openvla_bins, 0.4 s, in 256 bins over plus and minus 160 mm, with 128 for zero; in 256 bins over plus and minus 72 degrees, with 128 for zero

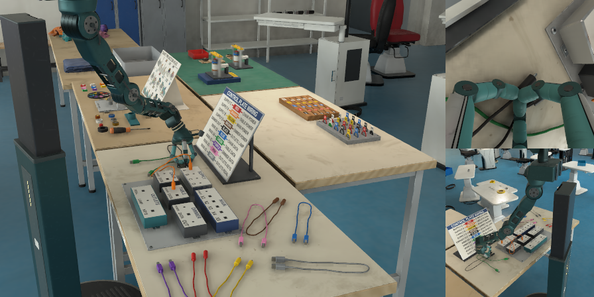R -163 67 2287, 12 97 -20, -75 -4 -66, 1, tips 0 -10 136, 5 3 132, -9 5 136. Base. Camera 1744, 0 -93 -37

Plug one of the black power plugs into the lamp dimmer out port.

128 105 119 128 128 128 0 128 127 129 129 129 129 127 128 129 128 128 128
